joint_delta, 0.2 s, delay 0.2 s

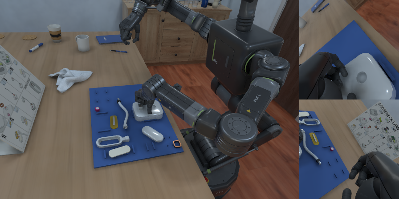R joints 122 56 -90 112 -87 69 -153, 498 -180 250, -1 1 -100, 85 53 0, 10, tips 18 29 106, 18 64 108, 6 44 74, -10 40 66, -22 39 59. L joints 84 39 -81 102 97 -59 -34, 463 49 38, 1 -1 -100, 1 100 -1, 20, tips 17 -22 106, 17 -71 107, 6 -43 74, -10 -40 65, -21 -39 57. Torso joints 179. Base. Camera 679 696 626, -26 -74 -62, -96 27 8

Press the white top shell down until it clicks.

R499498500497501500498500t500500500i501500500m500500500r500500500l500500499 L489498495493494505493495t500495500i500504500m500500498r500500499l501500501 B500500500
